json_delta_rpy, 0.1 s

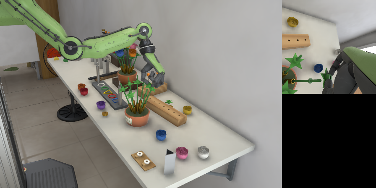R 556 -455 1057, -41 -4 -91, 72 -62 -29, 3, tips 18 34 105, 18 59 108, 7 45 62, -10 43 56. Base. Camera 159 -1306 1492, 35 82 -45, 92 -38 2

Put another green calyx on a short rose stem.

{"arm": {"position": {"x": -1.2, "y": 0.2, "z": -0.7}, "rotation": {"roll": -0.3, "pitch": -0.5, "yaw": -0.1}, "grip": 0.00}}
